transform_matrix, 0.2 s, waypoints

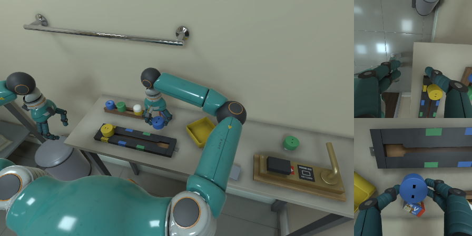R 473 -39 71, 0 0 -100, 7 100 0, 47, tips 0 -32 145, 12 32 147, -12 31 147. L 338 336 115, 1 0 -100, 99 -10 1, 50, tips 0 34 145, 12 -33 146, -12 -33 146. Base. Camera -41 -238 705, 65 14 -75, 18 -98 -4
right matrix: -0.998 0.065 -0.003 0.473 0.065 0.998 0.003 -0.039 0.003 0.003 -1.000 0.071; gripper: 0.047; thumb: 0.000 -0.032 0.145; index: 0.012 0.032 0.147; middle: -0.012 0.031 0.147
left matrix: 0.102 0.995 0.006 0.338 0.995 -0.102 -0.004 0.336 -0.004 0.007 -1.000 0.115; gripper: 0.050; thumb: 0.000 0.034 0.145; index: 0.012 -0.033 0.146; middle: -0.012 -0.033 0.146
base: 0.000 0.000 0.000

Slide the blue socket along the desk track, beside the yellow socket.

right matrix: -0.895 0.447 0.000 0.451 0.447 0.895 0.004 -0.049 0.002 0.003 -1.000 0.083; gripper: 0.032; thumb: 0.000 -0.023 0.143; index: 0.012 0.024 0.146; middle: -0.012 0.025 0.146
left matrix: 0.102 0.995 0.006 0.338 0.995 -0.102 -0.004 0.337 -0.003 0.007 -1.000 0.115; gripper: 0.051; index: 0.012 -0.034 0.146; middle: -0.012 -0.034 0.146
